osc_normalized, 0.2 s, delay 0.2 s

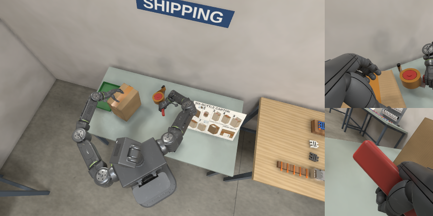R 423 -354 824, -21 23 -95, 18 96 20, 0, tips 4 42 95, 16 27 78, 6 31 69, -7 22 66, -16 25 66. L 597 -81 1071, -40 -49 -77, -61 77 -17, 62, tips 12 -2 105, 18 -77 105, 3 -77 105, -11 -78 102, -23 -78 90. Base. Camera -142 -40 2370, 35 -20 -91, -48 -88 0

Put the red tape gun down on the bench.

[-0.002, -0.024, -0.032, -0.070, -0.040, -0.097, 1.00, 0.000, 0.000, 0.000, 0.000, 0.000, 0.000, 0.000, 0.000, 0.000, 0.000, 0.000, 0.000, 0.000, 0.000, 0.000, 0.000, 0.000, 0.000, 0.000, 0.000, 0.000, -0.54, 0.000, 0.000, 0.000, 0.000, 0.000, 0.000, 0.000, 0.000, 0.000, 0.000, 0.000, 0.000, 0.000, 0.000, 0.000, 0.000, 0.000, 0.000]
